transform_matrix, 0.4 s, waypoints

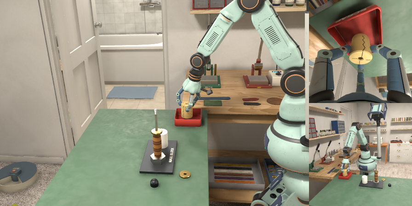R 460 -48 75, 26 -3 -96, 58 81 13, 51, tips 0 -34 146, 29 17 146, -27 17 146. Base. Camera 51 1406 765, 34 -85 -41, -94 -35 -5
matrix: -0.773 0.576 0.264 0.460 0.591 0.806 -0.029 -0.048 -0.229 0.134 -0.964 0.075; gripper: 0.051; thumb: 0.000 -0.034 0.146; index: 0.029 0.017 0.146; middle: -0.027 0.017 0.146
base: 0.000 0.000 0.000

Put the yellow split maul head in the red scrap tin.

matrix: -0.773 0.576 0.266 0.460 0.590 0.807 -0.030 -0.048 -0.232 0.134 -0.964 0.053; gripper: 0.036; thumb: 0.000 -0.025 0.144; index: 0.016 0.011 0.142; middle: -0.017 0.011 0.142
base: 0.000 0.001 0.000
